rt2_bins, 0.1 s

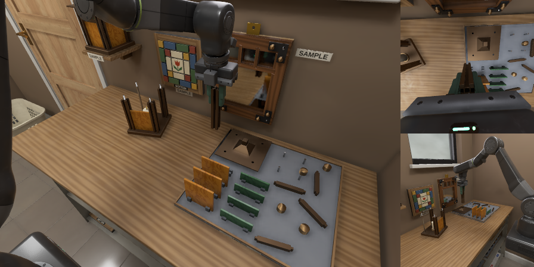R 676 -110 255, 8 0 -100, 4 -100 0, 24. Base. Camera 186 -351 596, 64 40 -66, 51 -86 -3

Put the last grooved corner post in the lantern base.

0 132 150 133 128 128 132 254 128 128 128
